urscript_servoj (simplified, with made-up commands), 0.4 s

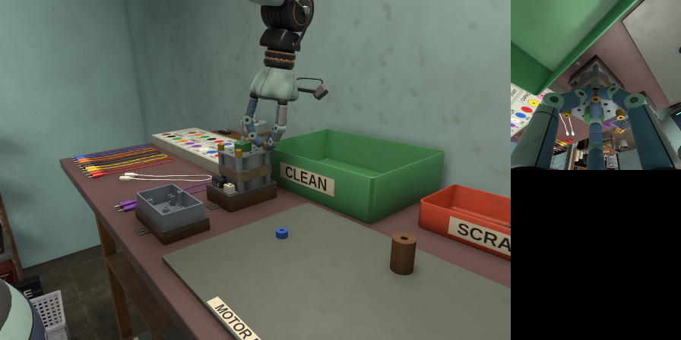R joints -11 38 80 8 62 169, 530 142 124, -14 13 -98, -94 -31 9, 10, tips 0 -13 146, 11 5 147, -12 7 146. Torso joints 288. Base. Camera 93 -427 300, 55 77 -31, 80 -59 -5
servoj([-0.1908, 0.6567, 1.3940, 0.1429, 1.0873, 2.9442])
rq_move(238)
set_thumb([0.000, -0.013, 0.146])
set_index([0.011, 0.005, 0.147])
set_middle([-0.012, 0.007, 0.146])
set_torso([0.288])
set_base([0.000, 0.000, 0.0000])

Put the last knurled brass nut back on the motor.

servoj([-0.1672, 0.6917, 1.3425, 0.2049, 1.1596, 2.1379])
rq_move(206)
set_thumb([0.000, -0.022, 0.146])
set_index([0.020, 0.011, 0.146])
set_middle([-0.019, 0.010, 0.146])
set_base([0.000, 0.000, 0.0001])
